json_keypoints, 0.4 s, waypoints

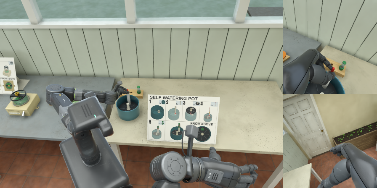R 321 -310 595, 78 26 -56, 36 -93 7, 96, tips 15 -12 123, 21 106 124, 4 106 125, -13 107 122, -28 104 102. L 400 546 167, 76 0 -65, 0 -100 -1, 0, tips 15 -37 125, 16 -60 125, 7 -43 70, -10 -41 62, -21 -39 57. Base. Camera -38 -465 1173, 35 64 -69, 85 -53 -6
{"right": {"points": [227.1, -341.6, 662.8, 300.4, -256.4, 591.0, 341.9, -364.4, 599.1], "thumb": [14.9, -12.0, 123.1], "index": [21.1, 105.6, 124.2], "middle": [3.9, 106.3, 125.3], "ring": [-12.6, 106.7, 121.6], "little": [-28.2, 104.4, 102.2]}, "left": {"points": [308.0, 546.1, 244.6, 399.7, 536.1, 167.1, 399.8, 556.1, 167.2], "thumb": [15.3, -36.7, 124.6], "index": [15.7, -59.9, 125.5], "middle": [6.7, -43.3, 70.1], "ring": [-9.6, -41.1, 62.4], "little": [-21.5, -39.3, 56.6]}, "base": [0.0, 0.0, 0.000]}

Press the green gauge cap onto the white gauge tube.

{"right": {"points": [226.7, -342.0, 662.8, 300.0, -256.8, 591.2, 341.6, -364.8, 599.1]}, "left": {"points": [290.5, 564.3, 283.0, 381.9, 539.9, 206.4, 383.8, 580.4, 206.5], "thumb": [15.1, -19.8, 124.7], "index": [15.4, -75.8, 125.2], "middle": [6.7, -43.3, 72.1], "ring": [-9.6, -41.1, 64.4], "little": [-21.5, -39.3, 58.6]}, "base": [0.0, 0.1, 0.000]}
